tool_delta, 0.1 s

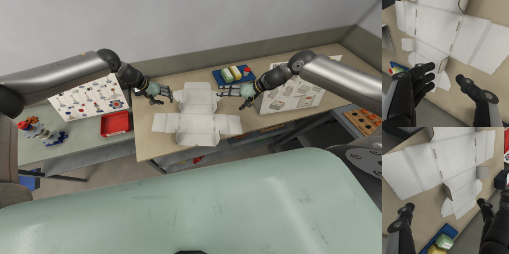R 223 544 443, -48 86 17, -84 -51 21, 126, tips 0 -74 145, 23 102 130, 0 73 147, -23 102 130. L -138 547 457, 49 86 15, -84 51 -17, 41, tips 0 30 144, 23 -29 146, 0 -29 146, -23 -29 146. Base. Head -11 62. Camera 697, 0 88 47, 100 0 0

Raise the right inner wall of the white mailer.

R505490501503500497486t500509500i500500500m500490500r500500500 L500500500500500500517t500509500i500491500m500491500r500491500 B500500500
